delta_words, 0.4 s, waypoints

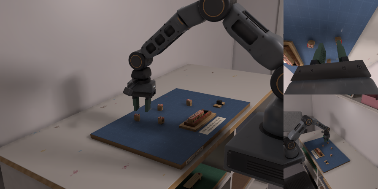R -11 464 1162, 0 100 0, -95 0 32, 34. Base. Camera 546, -1 33 94, 100 3 0

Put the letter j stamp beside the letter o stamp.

R left 24 down 10 near 2 ccw 2 B500500500
